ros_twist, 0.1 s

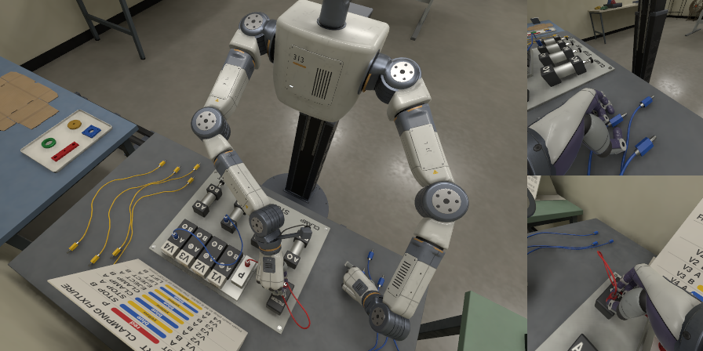R 606 193 68, -10 33 -94, 95 32 1, 0, tips 16 36 124, 16 59 125, 6 44 70, -10 40 62, -21 40 56. L 436 394 -11, -48 16 -86, 30 95 1, 17, tips 17 -25 106, 17 -69 108, 6 -43 74, -10 -40 66, -21 -39 59. Base. Camera 814 210 897, -51 -26 -82, -50 87 3

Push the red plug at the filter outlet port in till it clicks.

right_twist: {linear: {x: -0.001, y: 0.002, z: -0.019}, angular: {x: 0.00, y: 0.00, z: 0.00}}
right_gripper: {position: 0.000}
right_thumb: {thumb_x: 0.000, thumb_y: 0.000, thumb_z: 0.000}
right_index: {index_x: 0.000, index_y: 0.000, index_z: 0.000}
right_middle: {middle_x: 0.000, middle_y: 0.001, middle_z: -0.017}
right_ring: {ring_x: 0.001, ring_y: -0.001, ring_z: -0.016}
right_little: {little_x: -0.004, little_y: 0.001, little_z: -0.016}
left_twist: {linear: {x: 0.000, y: 0.000, z: 0.000}, angular: {x: 0.00, y: 0.00, z: 0.00}}
left_gripper: {position: 0.017}
left_thumb: {thumb_x: 0.000, thumb_y: 0.000, thumb_z: 0.000}
left_index: {index_x: 0.000, index_y: 0.000, index_z: 0.000}
left_middle: {middle_x: 0.000, middle_y: 0.000, middle_z: 0.000}
left_ring: {ring_x: 0.000, ring_y: 0.000, ring_z: 0.000}
left_little: {little_x: 0.000, little_y: 0.000, little_z: 0.000}
cmd_vel: {linear: {x: 0.000, y: 0.000}, angular: {z: 0.00}}
